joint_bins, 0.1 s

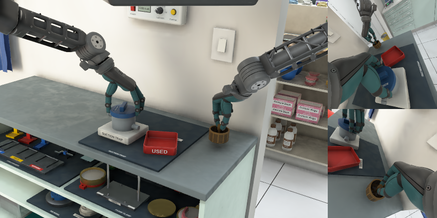R joints -41 63 -37 127 -36 -46 88, 188 -257 939, 1 0 -100, 100 9 1, 2, tips 15 35 124, 16 58 125, 6 45 63, -10 43 56. L joints 53 33 -99 96 89 -43 -63, 330 19 959, 1 1 -100, 41 91 1, 77, tips 16 -2 124, 21 -93 126, 3 -94 125, -13 -90 122. Torso joints 614. Base. Camera -750 298 1422, 86 -33 -38, -34 -94 4

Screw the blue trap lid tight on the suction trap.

128 127 128 128 128 128 128 0 128 128 128 128 128 128 128 128 128 128 128 128 134 116 124 115 140 106 90 165 128 128 128 128 128 128 128 128 128 128 128 128 128 128 128 128
